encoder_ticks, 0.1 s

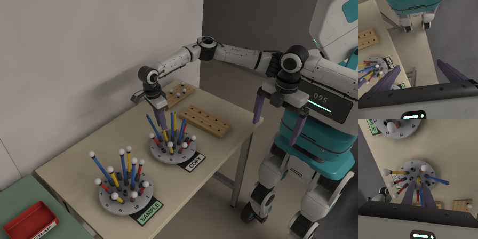R joints 107 55 -113 61 -71 94 13, 501 -463 163, -13 9 -99, -17 -98 -7, 23. L joints 128 7 -93 84 -52 96 -102, 370 -28 356, 0 0 -100, 0 100 0, 128. Torso joints 395. Base. Camera 1049 285 988, -50 -57 -65, -75 66 0
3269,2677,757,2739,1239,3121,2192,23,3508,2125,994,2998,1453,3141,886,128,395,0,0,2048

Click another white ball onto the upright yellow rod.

3261,2678,755,2737,1240,3117,2189,0,3507,2122,994,2991,1453,3144,884,128,394,0,0,2048
